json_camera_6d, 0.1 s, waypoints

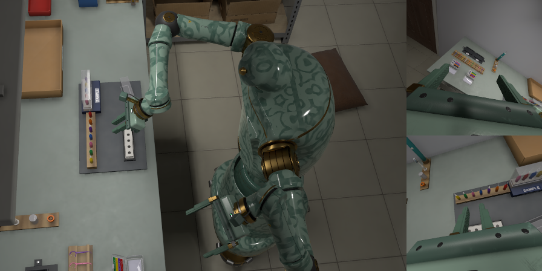R -301 -32 1901, -74 40 53, -12 -86 49, 23. L -9 256 1447, -85 45 27, -39 -89 25, 110. Base. Camera 2573, 8 -50 -86
{"right": {"position": [-0.301, -0.032, 1.901], "rotation": [-0.657, -0.302, -0.691, -0.117, -0.864, 0.490], "gripper": 0.023}, "left": {"position": [-0.009, 0.256, 1.447], "rotation": [-0.354, -0.110, -0.929, -0.387, -0.887, 0.252], "gripper": 0.110}, "base": [0.000, 0.000, 0.000]}

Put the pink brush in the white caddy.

{"right": {"position": [-0.333, -0.011, 1.924], "rotation": [-0.657, -0.290, -0.695, -0.133, -0.864, 0.486], "gripper": 0.023}, "left": {"position": [-0.009, 0.256, 1.447], "rotation": [-0.354, -0.110, -0.929, -0.387, -0.887, 0.252], "gripper": 0.110}, "base": [0.000, 0.000, -0.001]}
